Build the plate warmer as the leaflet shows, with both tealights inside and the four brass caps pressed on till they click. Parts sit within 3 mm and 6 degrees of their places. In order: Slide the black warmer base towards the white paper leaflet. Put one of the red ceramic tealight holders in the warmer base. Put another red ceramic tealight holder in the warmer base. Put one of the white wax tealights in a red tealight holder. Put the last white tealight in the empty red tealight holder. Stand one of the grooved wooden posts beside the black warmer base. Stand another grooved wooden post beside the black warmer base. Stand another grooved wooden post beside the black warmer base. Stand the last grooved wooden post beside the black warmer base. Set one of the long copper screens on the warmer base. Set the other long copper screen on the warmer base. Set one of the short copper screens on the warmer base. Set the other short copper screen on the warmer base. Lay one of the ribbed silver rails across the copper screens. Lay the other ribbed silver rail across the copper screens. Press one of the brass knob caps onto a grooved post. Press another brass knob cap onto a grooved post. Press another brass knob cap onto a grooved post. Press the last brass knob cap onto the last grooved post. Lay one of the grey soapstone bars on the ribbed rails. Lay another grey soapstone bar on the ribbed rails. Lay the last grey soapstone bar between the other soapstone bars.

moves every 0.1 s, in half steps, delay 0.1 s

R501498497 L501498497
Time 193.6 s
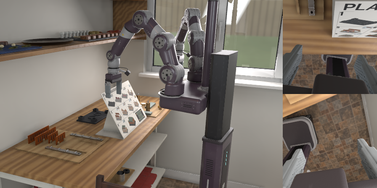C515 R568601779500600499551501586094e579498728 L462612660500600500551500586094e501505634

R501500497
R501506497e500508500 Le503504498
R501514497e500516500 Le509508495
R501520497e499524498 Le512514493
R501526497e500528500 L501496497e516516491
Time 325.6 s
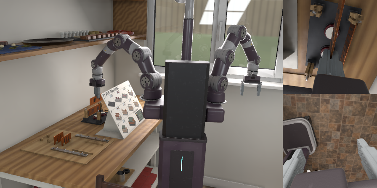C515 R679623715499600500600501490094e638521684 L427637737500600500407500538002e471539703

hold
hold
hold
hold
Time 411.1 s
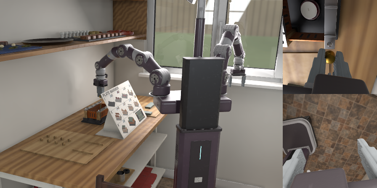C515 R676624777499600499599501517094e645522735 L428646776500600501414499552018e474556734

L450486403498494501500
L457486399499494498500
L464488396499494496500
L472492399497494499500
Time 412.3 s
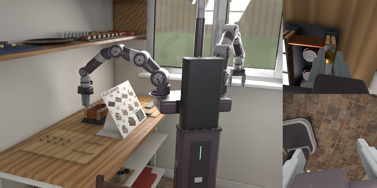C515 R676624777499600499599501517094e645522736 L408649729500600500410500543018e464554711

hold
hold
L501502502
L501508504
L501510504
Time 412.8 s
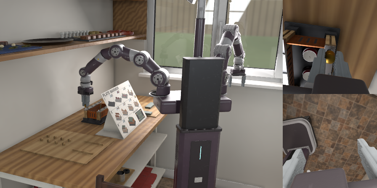C515 R676624777499600499599501517094e645522736 L408649729500600500410500543018e464554711

L500508500
L502508499
L502510499
L502508499
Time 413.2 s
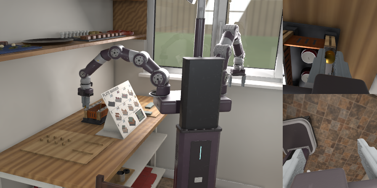C515 R676624777499600499599501517094e645522736 L408652730500600500410500543018e463556712

hold
hold
hold
L501504497
L501512497
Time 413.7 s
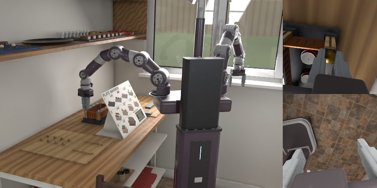C515 R676624777499600499599501517094e645522736 L408653730500600500410500543018e463556712

L502518499
L502524499499500498500
L502524499
L502520499
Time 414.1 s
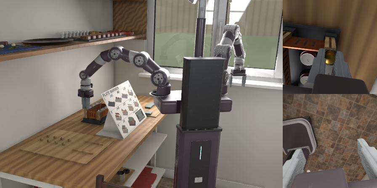C515 R677624777499600499599501517094e645521736 L408654730499600500410499543018e462558712

L502508499
L504498499
L502496499
hold
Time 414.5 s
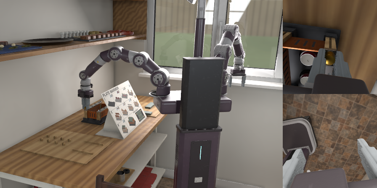C515 R676624777499600499599501517094e645522736 L408654730500600500410500543018e462558712

hold
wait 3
L504494499
hold
hold
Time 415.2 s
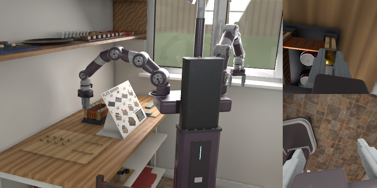C515 R676624777499600499599501517094e645522736 L408654730500600500410500543018e462557712

hold
L502496499500500500511
hold
hold
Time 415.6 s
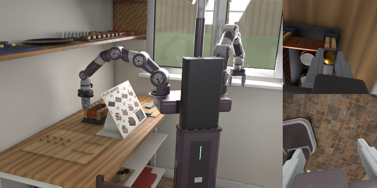C515 R676624777499600499599501517094e645522736 L408654730500600500410500543029e462557712

hold
hold
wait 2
L502480499
L503462503500502500500
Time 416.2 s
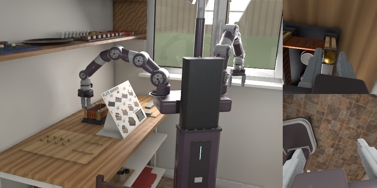C515 R676624777499600499599501517094e645522736 L408654730500600500410500543029e462557712

L512456521500506500500
L525462542500512500500
L539474569500520500500
L551486589502528499500
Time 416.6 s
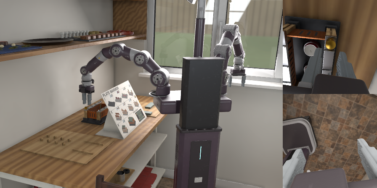C515 R676624777499600499599501517094e645522736 L411646734500600500412500547029e466552714

L561498597501530497500
L564504595499530498503
L567508592500530500500
L571508591502530499500
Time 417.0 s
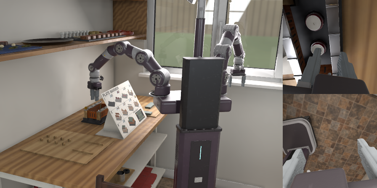C515 R676624777499600499599501517094e645522736 L422646754500600500423500564032e472550724

L575508589502530499500
L580508585502530499500
L584508579502530499500
L587508576502530499500
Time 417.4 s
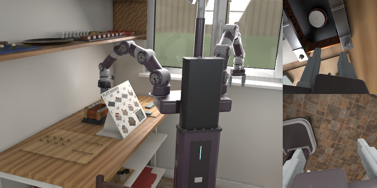C515 R677624777499600499599501517094e645522736 L438648773500600500439500579032e480550735

L590508573502530499500
L592508567500530500503
L595508562500530500500
L599508558501530497500
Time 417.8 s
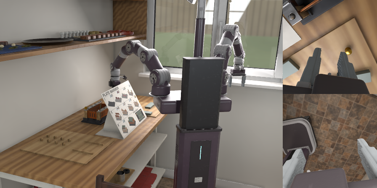C515 R677624777499600499599501517094e645521735 L456650788500600500457500590035e489551744

L604508552501530497500
L606508547502530499500
L608508542502530499500
L609508538502530499500
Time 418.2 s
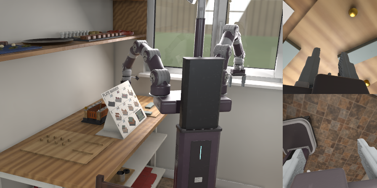C515 R677624777499600499599501517094e645521735 L477652800500600499478500597035e500551751

L611508532501530497500
L611508528499530498500
L613508521499530498500
L613508516502530499500
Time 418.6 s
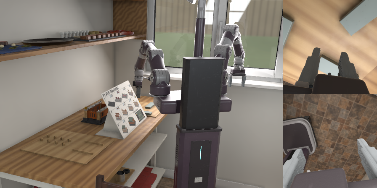C515 R677624777499600499599501517094e645521735 L501654807500600499500501600035e513552756

L614510512502532499500
L612512508501530497500
L607520504501528497500
L595528502499526498500
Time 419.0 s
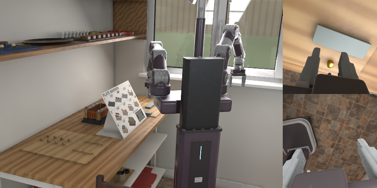C515 R677624777499600499599501517094e645521735 L525656810499600500522500598035e526553758

L566532498499518498500
L535530497501508497500
L512518498
hold
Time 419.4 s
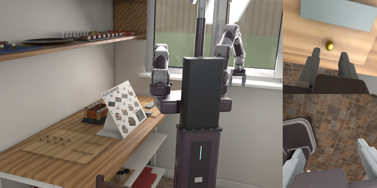C515 R677624778499600499599501517094e645521735 L539662811500600499534501594035e535558760

hold
hold
L497500499500502500500
hold
L497506497
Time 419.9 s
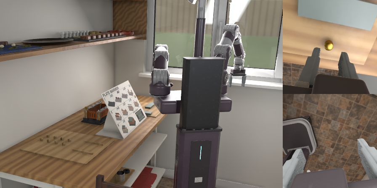C515 R677624777499600499599501517094e645521735 L540663811500600500535500594035e535558761

L498518494
Re501502502 L498534494e501518515
L499542496
L499540496
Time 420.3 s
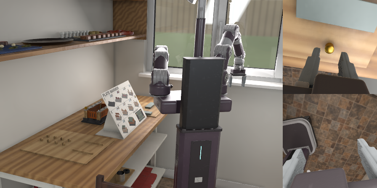C515 R677624777499600499599501517094e645522735 L540667810500600500535500594035e535561762

L499532496
L499518496
L499508498
hold
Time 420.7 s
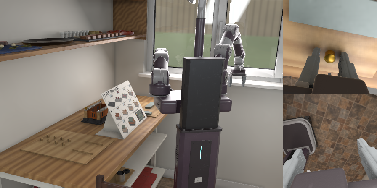C515 R677624778499600499599501517094e645522735 L540674810500600499535501594035e535565764

hold
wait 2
L497498497
hold
L495498498
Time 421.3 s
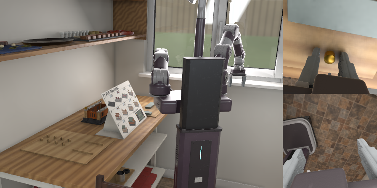C515 R677624777499600499599501517094e645522735 L540675810500600500535500594035e535566764

hold
hold
hold
L499500498500500500465
